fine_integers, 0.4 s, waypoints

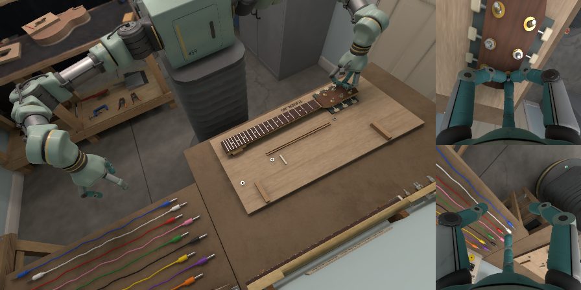R 421 -482 165, 0 0 -100, -36 93 0, 80, tips 0 -48 147, 42 24 147, -42 24 147. L 387 477 52, 4 -10 -99, -64 -77 5, 8, tips 0 12 132, 10 -7 133, -11 -5 132. Base. Camera 825 -177 739, -53 9 -84, 41 90 -16
42079,-48221,16468,-5751,30851,-13,7997,0,-4779,14652,4162,2386,14668,-4181,2396,14683,38671,47698,5211,28755,-10427,1174,785,0,1193,13221,982,-684,13279,-1083,-487,13248,0,0,0

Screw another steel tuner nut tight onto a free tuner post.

42017,-48254,16488,-5750,30847,-15,7980,0,-4798,14654,4197,2397,14670,-4174,2374,14679,39176,45945,7610,29779,-9866,76,1729,0,1715,13220,1412,-943,13259,-1489,-775,13224,4,-7,-3
